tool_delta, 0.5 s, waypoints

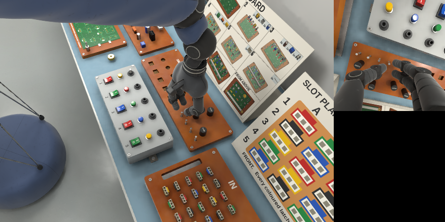R 57 714 498, -8 100 2, -63 -7 77, 13, tips 0 -18 177, 15 17 179, -15 17 178. Base. Camera 779, 1 83 56, 100 -1 0

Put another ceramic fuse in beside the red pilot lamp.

R498498521500500500501t500500500i500500500m500499500 B500500500
